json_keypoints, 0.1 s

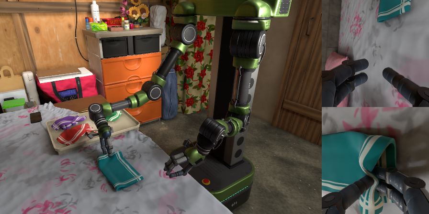R 633 -94 503, 3 40 -91, 9 -91 -40, 0, tips 0 -9 145, 12 5 147, -12 5 147. L 509 282 601, 82 -25 -52, -54 -1 -84, 21, tips 0 19 146, 12 -18 146, -12 -18 146. Base. Camera 900 842 1192, -48 -77 -41, -85 53 0
{"right": {"points": [629.5, -142.7, 612.4, 632.5, -85.0, 506.7, 634.3, -103.2, 498.7], "thumb": [0.0, -9.3, 145.3], "index": [11.5, 4.8, 146.8], "middle": [-11.5, 5.2, 146.7]}, "left": {"points": [410.6, 312.6, 662.9, 497.8, 282.1, 583.7, 519.6, 282.4, 618.1], "thumb": [0.0, 19.4, 145.5], "index": [11.5, -18.5, 146.4], "middle": [-11.5, -18.3, 146.3]}, "base": [0.0, 0.0, 0.000]}

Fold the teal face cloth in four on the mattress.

{"right": {"points": [631.1, -146.2, 617.4, 631.8, -79.1, 515.2, 636.1, -122.8, 497.5], "thumb": [0.0, -28.3, 145.2], "index": [11.5, 26.5, 146.7], "middle": [-11.5, 25.5, 146.6]}, "left": {"points": [410.6, 312.9, 662.8, 497.7, 282.4, 583.5, 519.7, 282.6, 618.1], "thumb": [0.0, 19.8, 145.8], "index": [11.5, -18.8, 146.5], "middle": [-11.5, -18.6, 146.4]}}
